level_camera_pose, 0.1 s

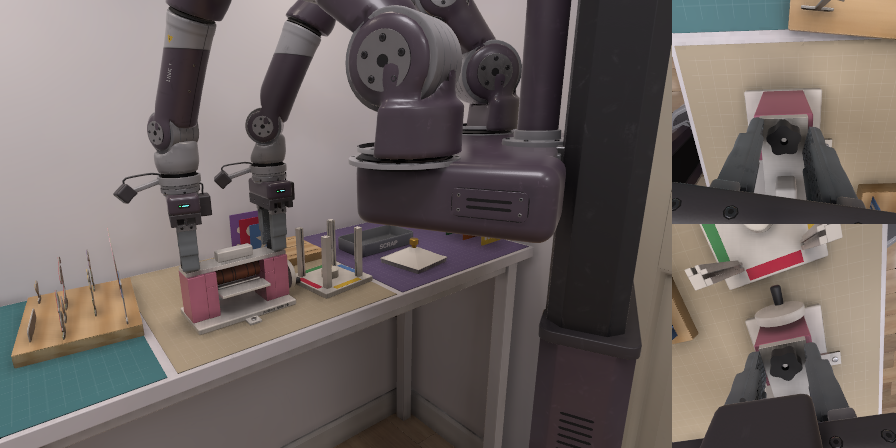R -133 265 833, 0 100 0, 55 0 -84, 38. L -269 265 736, -1 100 1, -39 -1 92, 38. Base. Camera 388, -1 27 96, 100 3 0
R467566458500600500555500416038 L433566434499600501461499592038 B500500500

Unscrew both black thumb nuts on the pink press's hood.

R467566458500600500528500404038 L433566434499600500490500599038
